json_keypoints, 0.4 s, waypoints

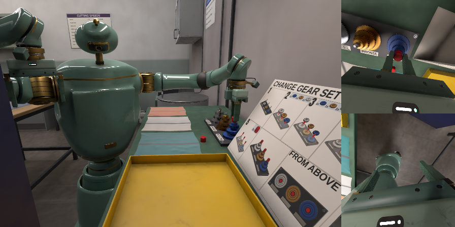R 332 -244 220, 0 0 -100, 0 -100 0, 110. L 569 402 104, -1 0 -100, 84 -55 -1, 24. Base. Camera 1017 -241 322, -79 56 -26, 58 81 -1
{"right": {"points": [332.0, -244.3, 340.0, 331.8, -179.4, 220.0, 331.8, -309.4, 220.0]}, "left": {"points": [570.1, 401.8, 224.3, 587.4, 390.4, 104.1, 551.0, 414.2, 104.5]}, "base": [0.0, 0.0, 0.000]}

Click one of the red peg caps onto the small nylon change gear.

{"right": {"points": [331.2, -244.5, 339.9, 331.1, -179.5, 220.0, 331.1, -309.5, 219.9]}, "left": {"points": [570.0, 402.2, 227.9, 595.1, 385.8, 107.6, 542.9, 420.0, 108.2]}, "base": [0.0, 0.1, 0.000]}
